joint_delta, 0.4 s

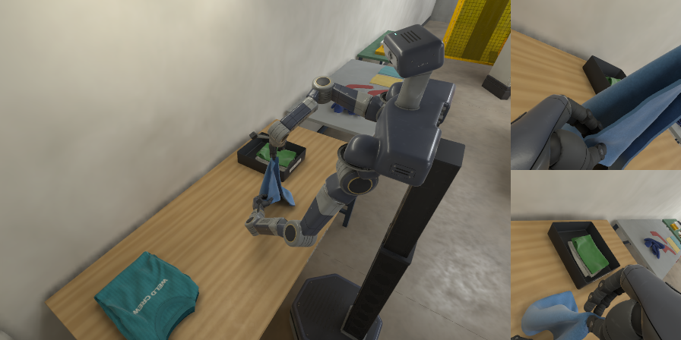R joints -1 92 -105 78 71 -103 138, 497 -27 1188, 0 0 -100, 51 -86 0, 1, tips 12 40 123, 24 55 125, 7 57 125, -10 43 56, -22 42 51. L joints 30 29 -68 33 135 -54 -43, 480 12 953, -27 -93 -26, -96 25 11, 0, tips 16 -42 123, 23 -57 125, 6 -55 124, -10 -43 56, -22 -42 51. Torso joints 835. Base. Camera -24 888 1987, 43 -63 -64, -83 -56 0

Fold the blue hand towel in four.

R554528511567496515460499t505515494i498491496m499491496r500500500l500500500 L654485420680319559652500t501489496i499506498m500505498r500500500l501501500 B500500500
